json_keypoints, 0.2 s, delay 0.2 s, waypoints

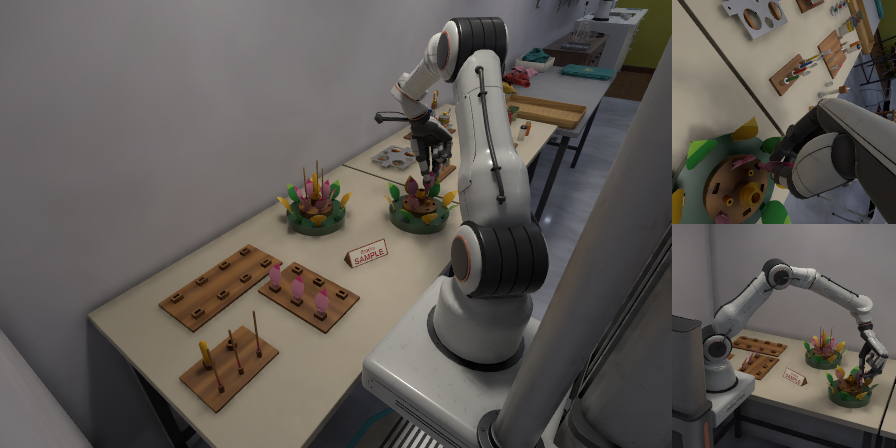R 432 -511 126, -38 23 -90, 9 -96 -28, 0, tips 21 55 176, 34 75 178, 9 75 178, -14 60 80, -31 60 73. Base. Camera -41 508 698, 53 -62 -57, -76 -65 -1
{"arm": {"points": [477.9, -537.7, 233.8, 431.4, -501.2, 128.9, 433.1, -520.3, 123.4], "thumb": [21.1, 55.4, 176.1], "index": [33.6, 74.8, 178.1], "middle": [9.2, 74.6, 177.6], "ring": [-14.5, 60.3, 79.8], "little": [-31.3, 59.6, 72.6]}, "base": [0.0, 0.0, 0.000]}

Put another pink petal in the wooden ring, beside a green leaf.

{"arm": {"points": [479.6, -533.7, 229.8, 433.1, -497.0, 124.9, 434.8, -516.3, 119.3], "thumb": [22.3, 66.2, 172.6], "index": [32.2, 69.4, 175.9], "middle": [8.2, 69.6, 175.3], "ring": [-14.8, 60.7, 79.4], "little": [-30.6, 59.1, 72.9]}, "base": [-0.4, -0.3, 0.000]}
